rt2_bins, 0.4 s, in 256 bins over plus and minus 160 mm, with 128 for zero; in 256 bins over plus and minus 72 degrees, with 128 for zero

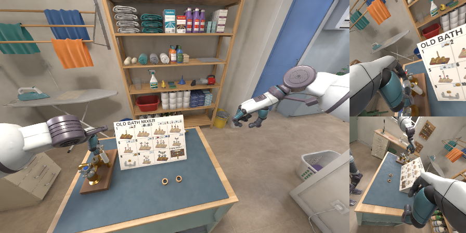R 474 -419 344, 0 0 -100, 32 95 0, 13, tips 24 35 134, 26 82 136, 9 54 93. L 569 299 228, 0 0 -100, -92 -39 0, 9, tips 24 -37 133, 26 -77 135, 9 -56 78. Base. Camera 123 -16 708, 79 -15 -59, -18 -98 0

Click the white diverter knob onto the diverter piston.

0 128 128 128 128 128 128 227 128 128 128 128 128 128 128 128 128 140 171 107 128 128 150 255 128 128 128 128 128 128 128 128 128 128 128 128
